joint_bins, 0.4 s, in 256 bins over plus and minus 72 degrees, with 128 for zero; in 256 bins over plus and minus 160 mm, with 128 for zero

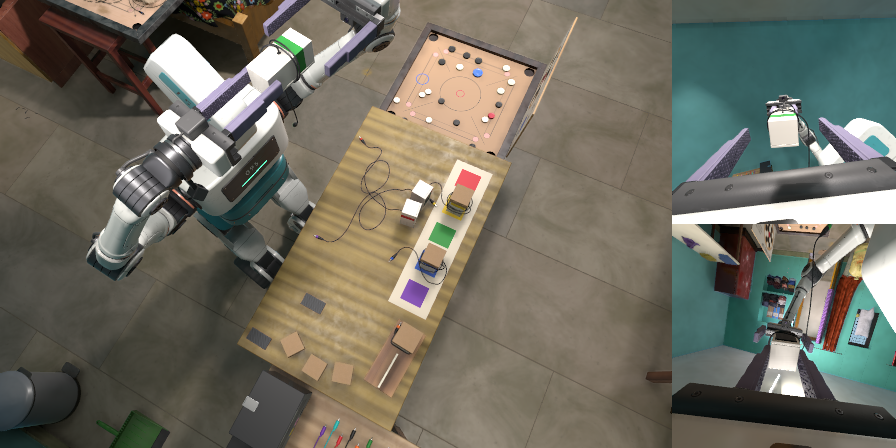R joints 151 25 -85 55 -7 65 154, 300 33 798, 0 100 -8, -100 0 -6, 48. L joints 133 42 -55 64 -25 72 -15, 300 127 792, 0 -100 7, -100 0 0, 127. Torso joints 333. Base. Camera 719 -214 1416, -26 20 -95, 77 64 -7

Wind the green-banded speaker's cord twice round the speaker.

130 128 124 128 132 128 131 77 128 128 128 128 128 128 128 252 128 128 128 128
